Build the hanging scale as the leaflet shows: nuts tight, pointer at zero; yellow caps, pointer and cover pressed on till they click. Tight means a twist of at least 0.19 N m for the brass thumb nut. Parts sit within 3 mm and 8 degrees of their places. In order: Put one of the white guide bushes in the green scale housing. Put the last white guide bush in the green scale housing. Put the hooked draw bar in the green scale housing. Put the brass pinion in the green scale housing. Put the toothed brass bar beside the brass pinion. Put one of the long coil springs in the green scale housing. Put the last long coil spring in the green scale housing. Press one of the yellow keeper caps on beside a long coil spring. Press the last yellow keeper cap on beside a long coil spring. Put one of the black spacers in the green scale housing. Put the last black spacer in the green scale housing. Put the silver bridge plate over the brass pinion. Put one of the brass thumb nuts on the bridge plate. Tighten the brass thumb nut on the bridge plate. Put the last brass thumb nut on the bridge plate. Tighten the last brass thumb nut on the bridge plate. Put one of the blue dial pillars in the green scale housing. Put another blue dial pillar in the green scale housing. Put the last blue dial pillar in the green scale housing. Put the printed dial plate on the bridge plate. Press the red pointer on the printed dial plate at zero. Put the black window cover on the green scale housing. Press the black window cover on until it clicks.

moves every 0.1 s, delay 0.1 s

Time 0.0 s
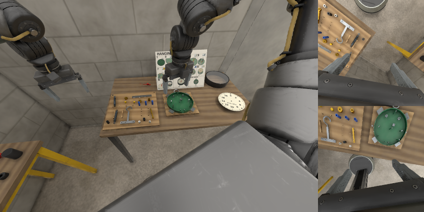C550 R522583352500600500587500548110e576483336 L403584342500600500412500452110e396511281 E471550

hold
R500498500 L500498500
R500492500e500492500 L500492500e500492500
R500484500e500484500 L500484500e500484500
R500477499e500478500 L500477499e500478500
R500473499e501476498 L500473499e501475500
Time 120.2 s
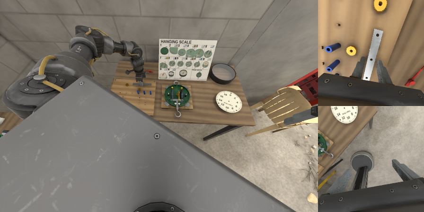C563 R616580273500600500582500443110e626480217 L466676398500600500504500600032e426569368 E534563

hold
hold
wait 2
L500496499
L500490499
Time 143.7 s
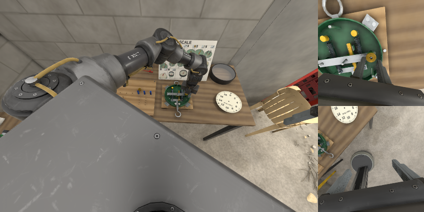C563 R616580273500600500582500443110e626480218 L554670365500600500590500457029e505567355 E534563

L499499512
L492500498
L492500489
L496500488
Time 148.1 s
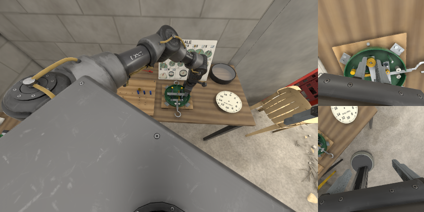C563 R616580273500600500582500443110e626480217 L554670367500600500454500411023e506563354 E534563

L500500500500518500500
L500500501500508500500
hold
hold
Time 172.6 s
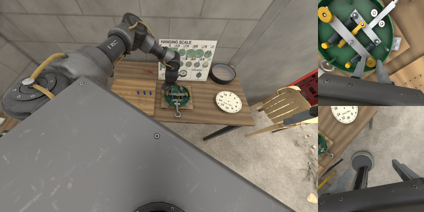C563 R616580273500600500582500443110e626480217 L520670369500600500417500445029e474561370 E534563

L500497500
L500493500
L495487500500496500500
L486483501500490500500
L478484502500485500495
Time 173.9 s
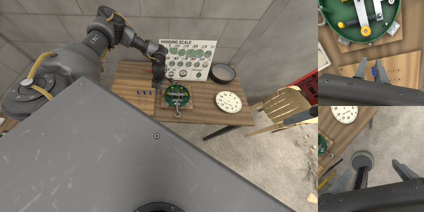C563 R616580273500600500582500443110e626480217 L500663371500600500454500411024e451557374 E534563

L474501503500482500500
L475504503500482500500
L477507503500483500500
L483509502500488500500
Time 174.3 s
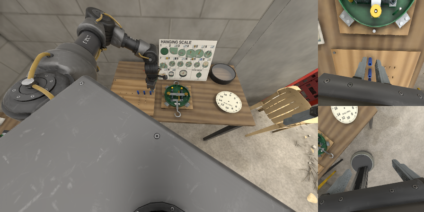C563 R616580273500600500582500443110e626480217 L490664372500600500478500402024e441558373 E534563

L491509501500494500500
L497506500
L500503500
hold
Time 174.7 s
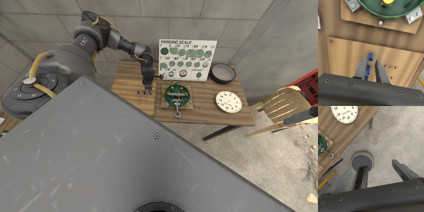C563 R616580273500600500582500443110e626480217 L485667373500600500489500401024e437560372 E534563

hold
hold
L499507500
L499514500
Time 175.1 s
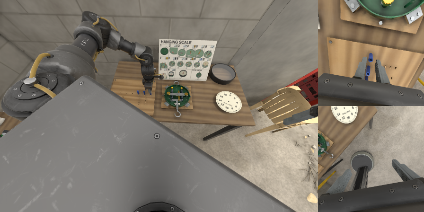C563 R616580273500600500582500443110e626480217 L485667373500600500489500401024e437560372 E534563

L499517500
L499516500
L500510500
hold
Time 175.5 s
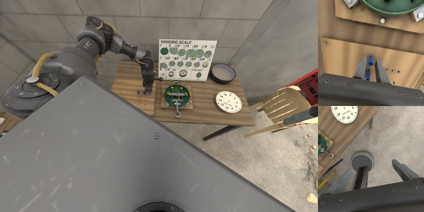C563 R616580273500600500582500443110e626480217 L485674373500600500489500401024e438564372 E534563

hold
L500500500500500500476
hold
L500500500
hold
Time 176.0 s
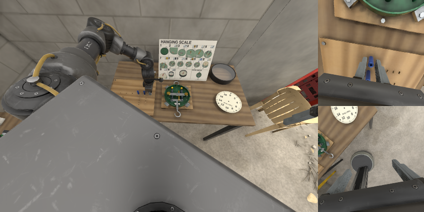C563 R616580273500600500582500443110e626480217 L485674373500600500489500401015e438565372 E534563

hold
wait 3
L500494500
L500487500
L501477500
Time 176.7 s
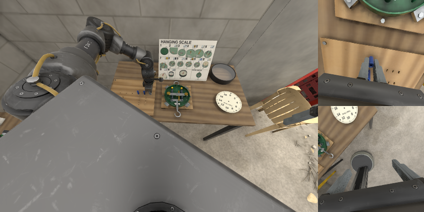C563 R616580273500600500582500443110e626480217 L485673373500600500489500401013e438564372 E534563

L504470498500499500500
L516465495500495500500
L530467491500491500500e522483505
L542479488499487501500e539491505
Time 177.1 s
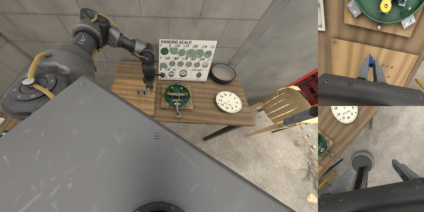C563 R616580273500600500582500443110e626480217 L489661372501600500493500400013e437558373 E534563

L551490486499484501500e548499503
L554498485500483500500e550504500
L553499485500483500500
L553499484500483500500
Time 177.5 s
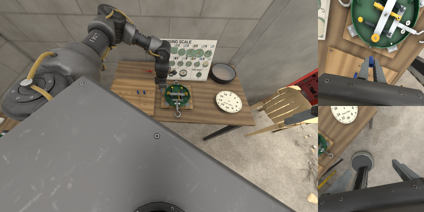C563 R616580273500600500582500443110e625480217 L508656366500600500515500401013e454555374 E534563

L553499484501483500500
L553499485501484499500
L554499485500484499500
L553500485500483500500
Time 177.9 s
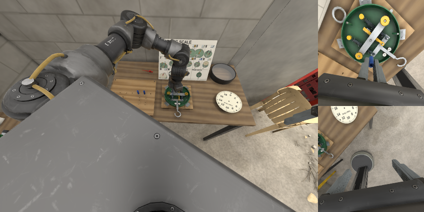C563 R616580273500600500582500443110e626480217 L530656360500600500538500408013e475558370 E534563

L551501485500484500500
L544504487501486500500
L533508490501490499500
L518509494500494499500
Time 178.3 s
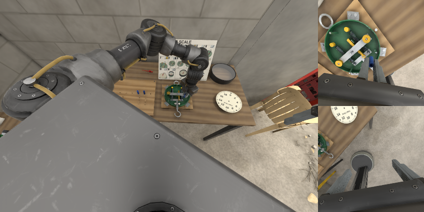C563 R616580273500600500582500443110e625480217 L549657355499600500557500418013e494562362 E534563

L506507499
L500504501
hold
hold
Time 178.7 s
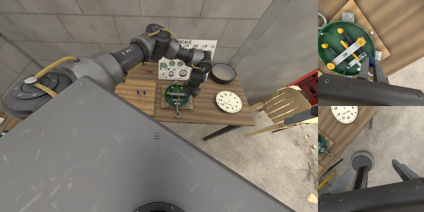C563 R616580273500600500582500443110e626480217 L553659354500600500560499420013e498564359 E534563

hold
L500502501
L499503502
L499504501
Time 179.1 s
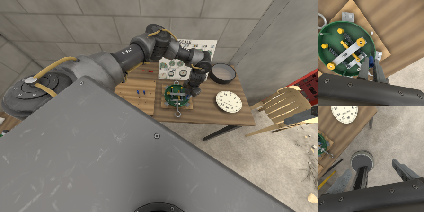C563 R616580273500600500582500443110e626480217 L552660354500600500559500420013e498564359 E534563

L499504500
L500504500
L500503500
L500502500
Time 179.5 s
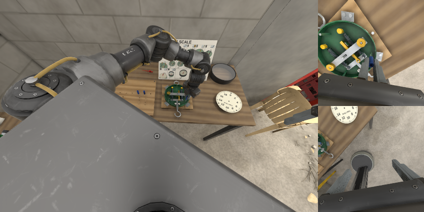C563 R616580273500600500582500443110e626480217 L552662354500600500559500420013e498565359 E534563

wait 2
L500500500
hold
L500503500
L500509500
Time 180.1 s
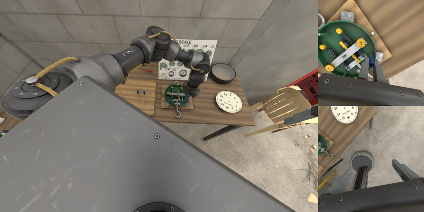C563 R616580273500600500582500443110e626480217 L552662354500600500559499420013e498566359 E534563

L500516500
L500520500
L499519500
L500515500
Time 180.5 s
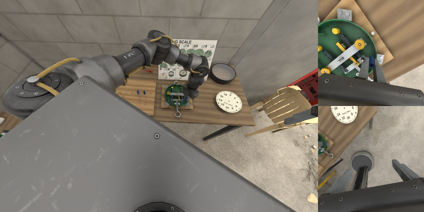C563 R616580273500600500582500443110e626480217 L552668354500600500559500420013e499569357 E534563

L500510500
hold
hold
L499500500500500500510
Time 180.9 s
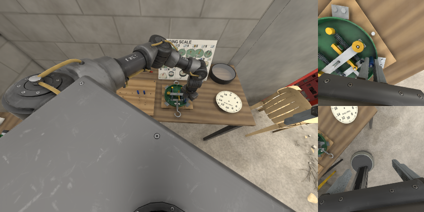C563 R616580273500600500582500443110e626480217 L552672354500600500559500420013e500572356 E534563

L499500500500500500505
hold
hold
hold
hold
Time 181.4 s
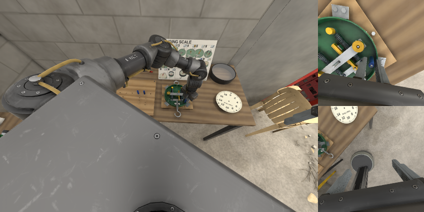C563 R616580273500600500582500443110e626480217 L552672354500600500559500420023e499572356 E534563

hold
hold
hold
L500496500
L500492500
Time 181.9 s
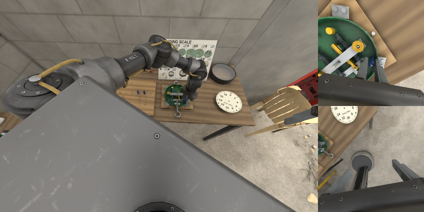C563 R616580273500600500582500443110e626480217 L552672354500600500559500420018e499572356 E534563

L500485500
L497481500500500500506
L483478503500498500500
L466480507500496500500
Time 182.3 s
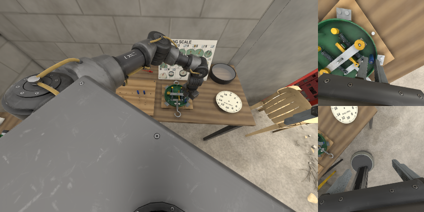C563 R616580273500600500582500443110e626480217 L552667354500600500559500420018e498569358 E534563

L452487511500495501500e455487524
L446495512500494500500
L444500512500494500500
L445501511499494500500
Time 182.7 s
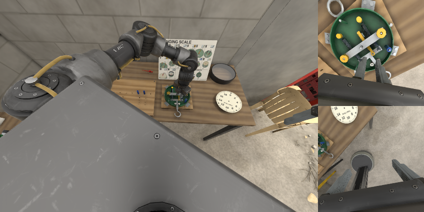C563 R616580273500600500582500443110e626480217 L535661358500600501565500424024e482565367 E534563

L446500511499494501500
L445500512500494501500
L445500512500494500500
L444500512500494500500
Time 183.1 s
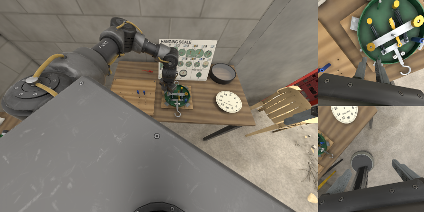C563 R616580273500600500582500443110e626480217 L513661363500600500571500429024e460564372 E534563

L444500512500494500500
L445500512499494501500e449492497
L446500511499494501500e449492494
L445500512500494500500e450491491
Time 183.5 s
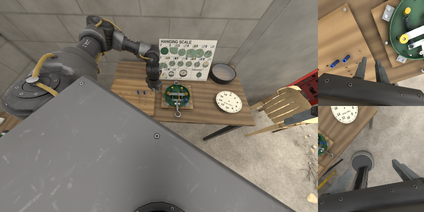C563 R616580273500600500582500443110e626480217 L491661368500600500577500436024e438562372 E534563

L446501511500494500500e450493488
L446502512500495500500
L456507509500496500500
L467512507500496500500
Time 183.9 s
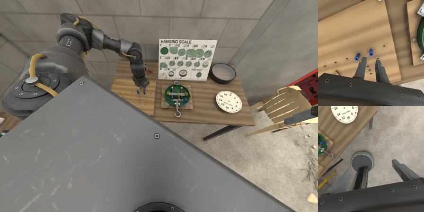C563 R616580273500600500582500443110e626480217 L469662372500600500581500442024e418559368 E534563

L483513504
L494509502
L500505500
hold
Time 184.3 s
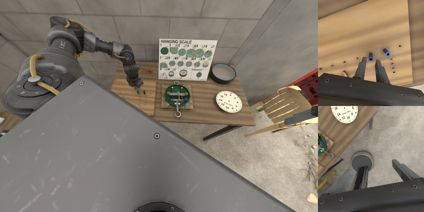C563 R616579273500600500582500443110e626480217 L460666375500600500583500445024e412560365 E534563

hold
hold
L500507500
L500514500
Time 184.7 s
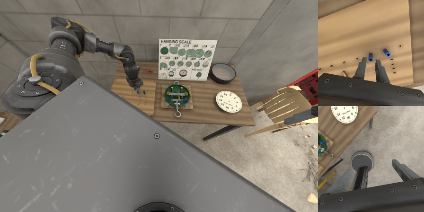C563 R616579273500600500582500443110e626480217 L460667374500600500583500445024e412561365 E534563

L500517500
L499515500
L500510499
L499504499
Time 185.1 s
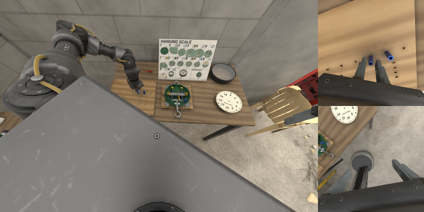C563 R616580273500600500582500443110e626480217 L460672374500600500583500445024e413564365 E534563

hold
L500499500500500500476
hold
hold
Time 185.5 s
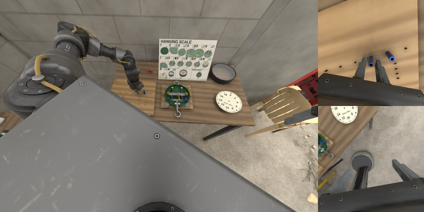C563 R616579273500600500582500443110e626480217 L460673374500600500583500445020e414565365 E534563

hold
L500500500
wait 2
L500494500
L500487500
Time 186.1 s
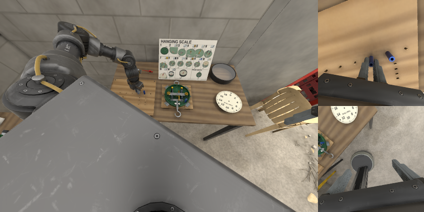C563 R616579273500600500582500443110e626480217 L460673374500600500583500445013e414565365 E534563

L502475500
L508467501500498500500
L524466504500494500500
L540473507500490501500e533488515
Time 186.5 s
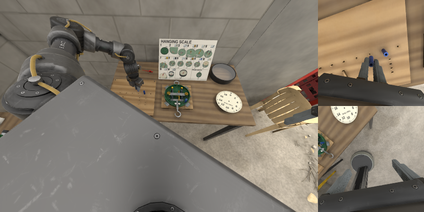C563 R616579273500600500582500443110e626480217 L462663375501600500585499447013e412560365 E534563

L553484510500487501500
L559493511500485501500
L561498511500485500500
L559498510500485500500
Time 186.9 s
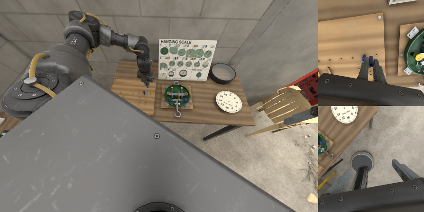C563 R616580273500600500582500443110e626480217 L483657378500600500593500463013e428558371 E534563

L558498510501485500500
L559498510501485500500
L559498510501485500500
L559498510500485500500
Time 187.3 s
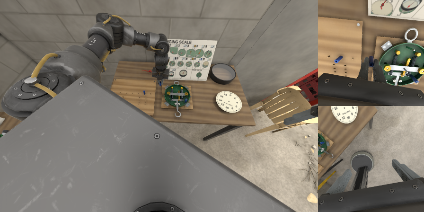C563 R616580273500600500582500443110e626480217 L507657383500600500599500484013e452561373 E534563

L560498510500485499500
L558499510501485499500
L549503509501488500500
L538507507501491500500
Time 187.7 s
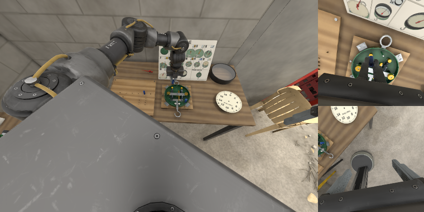C563 R616580273500600500582500443110e626480217 L531656387500600499600500505013e475563369 E534563

L521509504501494500500
L507508502
L500505501
hold
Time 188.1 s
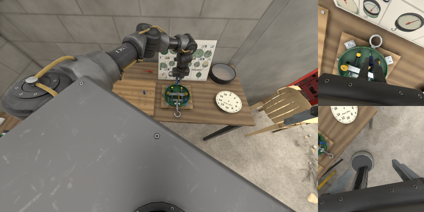C563 R616580273500600500582500443110e625480217 L538659388500600500599500512013e488565364 E534563

L499500500
hold
hold
L500501500
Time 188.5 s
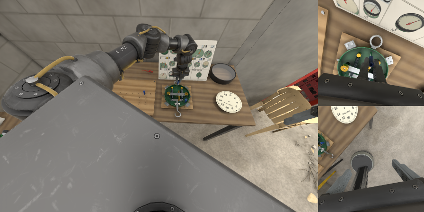C563 R616580273500600500582500443110e626480217 L538660388500600500599500512013e489566364 E534563

L499503499
L498504499
L499504499
L500504500
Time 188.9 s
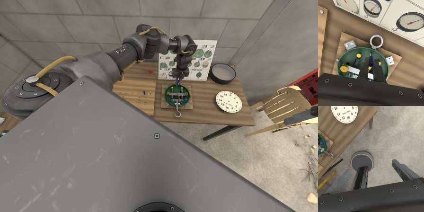C563 R616580273500600500582500443110e626480217 L538661388500600500599500512013e489566364 E534563

L500504500
L500503500
hold
hold
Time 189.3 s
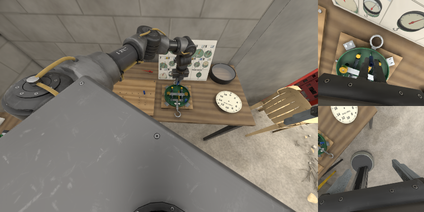C563 R616580273500600500582500443110e626480217 L538662388500600500599500511013e489567363 E534563

hold
hold
L500506500
L500512500
L499518500
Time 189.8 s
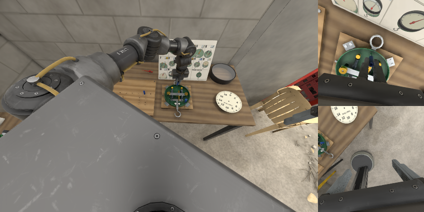C563 R616580273500600500582500443110e626480217 L538664388500600500599500512013e489568363 E534563

L499520500
L499518499
L499513500
L499507500
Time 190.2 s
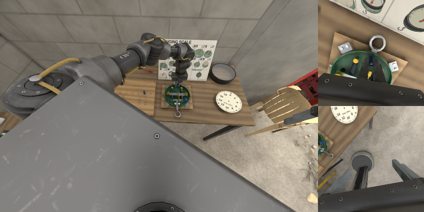C563 R616580273500600500582500443110e626480217 L538671388500600500599500512013e492573360 E534563

hold
hold
L500500500500500500510
L500500500500500500505
hold
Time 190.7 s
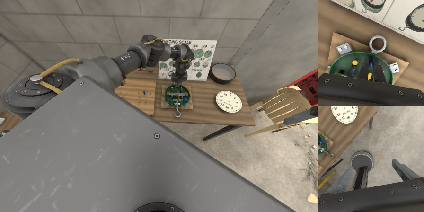C563 R616580273500600500582500443110e626480217 L538672388500600500599500512013e492574360 E534563

hold
L500499500
L500496500
L500492500
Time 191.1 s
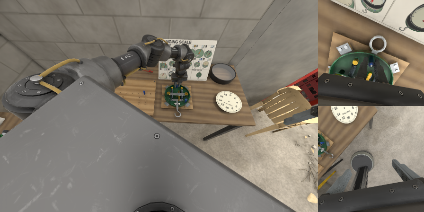C563 R616580273500600500582500443110e626480217 L538672388500600500599500512018e492574360 E534563

L500486500
L496482499500501500506
L479481495500503500500
L459484491500506500500e446484525
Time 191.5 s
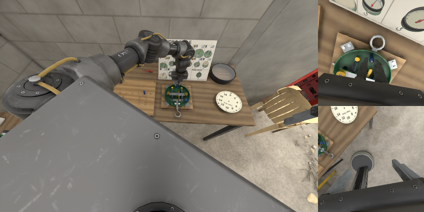C563 R616580273500600500582500443110e626480217 L537666388500600501599500511018e490571362 E534563

L445490489499508500500
L440496487499509500500
L440500486499509500500
L440501486499509500500
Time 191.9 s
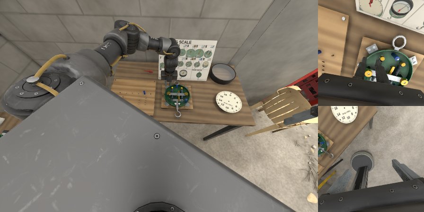C563 R616580273500600500582500443110e626480217 L516663383500600501600500500024e467566371 E534563

L441501487499509500500
L440500487499509500500
L440500486500509500500
L441501486500509500500
